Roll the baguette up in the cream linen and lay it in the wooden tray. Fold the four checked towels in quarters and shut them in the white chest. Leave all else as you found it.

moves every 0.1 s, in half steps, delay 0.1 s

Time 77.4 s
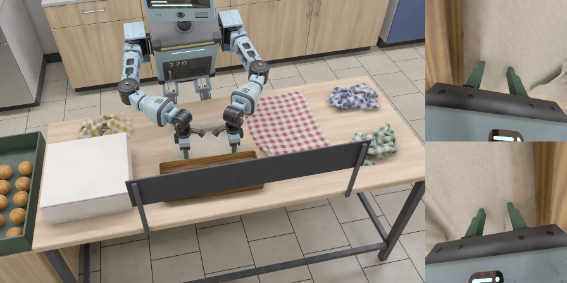C545 R456844576500600500509500400046e393783620 L509843579500600500488500599046e544784649

hold
hold
L500504502500500500500
R500502498500500500494 L500504502500500500494
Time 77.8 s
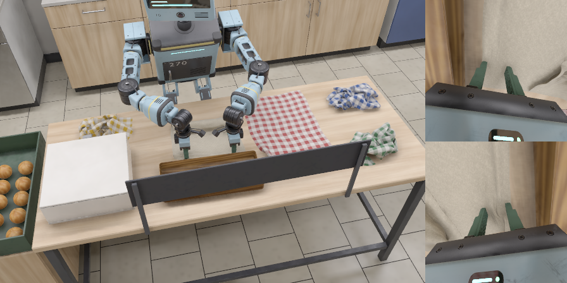C545 R457844576500600500509500400038e393783620 L509843579500600500488500599038e543784649

hold
hold
hold
R500502500500500500493 L500504500502500500493
hold
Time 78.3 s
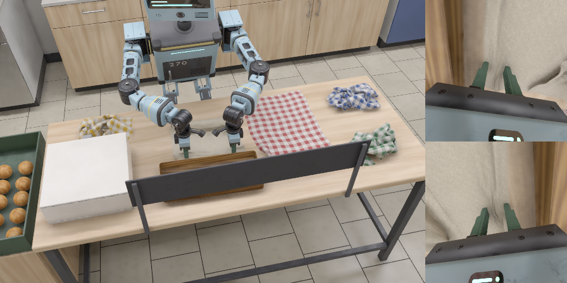C545 R456844576500600500509500400032e393784620 L509843579500600500488500599032e544784649

hold
hold
R500502500500500500494 L500504500500500500494
hold
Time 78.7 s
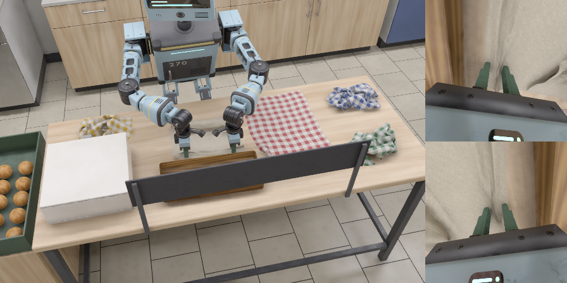C545 R457844576500600500509500400025e393784620 L509843579500600500488500599025e543784649

hold
hold
R500502498500500500493 L500504502500500500493
hold
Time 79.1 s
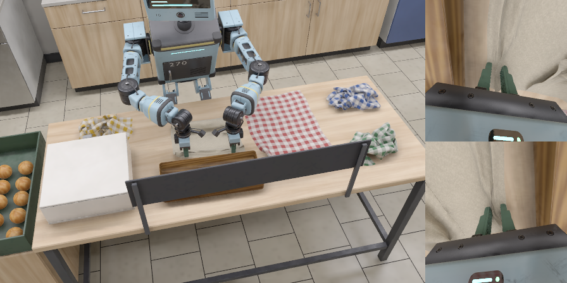C545 R456844576500600500509500400013e393784620 L509843579500600500488500599013e543784649

hold
hold
R500502500500500500494 L500504500502500500494
R502502500500500500494 L500504500502500500494
